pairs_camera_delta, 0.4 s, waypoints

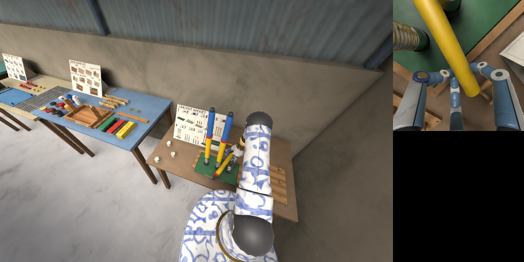R 265 204 990, -19 64 74, 11 -74 66, 22, tips 0 -16 142, 30 14 147, -6 -5 141. Base. Camera 918, 0 -66 -75

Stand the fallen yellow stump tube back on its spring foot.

position x=-1 y=+3 z=+5 rotation rx=+3.3 ry=+1.8 rz=-1.8 grip=-15 thumb thumb_x=+0 thumb_y=+9 thumb_z=-5 index index_x=-31 index_y=-18 index_z=-16 middle middle_x=+20 middle_y=-2 middle_z=-12 | base forward=+0 left=+0 turn_left=+0.0
